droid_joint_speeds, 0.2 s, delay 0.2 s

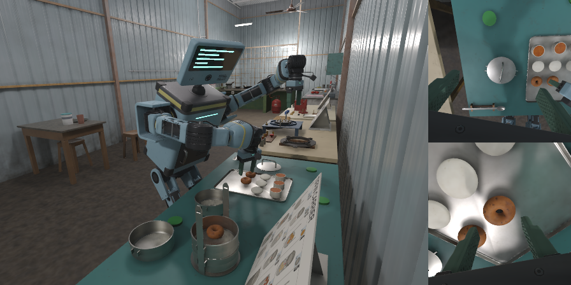R joints 114 13 -98 100 99 -79 105, 396 19 66, -20 7 -98, -34 -94 0, 60. L joints 147 47 -92 87 -69 112 -137, 498 306 372, 0 0 -100, 0 -100 0, 110. Torso joints 415. Base. Camera 986 -897 534, -63 72 -28, 76 65 -3

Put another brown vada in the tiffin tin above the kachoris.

[-0.19, -0.01, -0.12, -0.07, -0.19, 0.12, -0.05, 0.40, 0.00, 0.00, 0.00, 0.00, 0.00, 0.00, 0.00, 0.00, 0.000, 0.000, 0.000, 0.00]
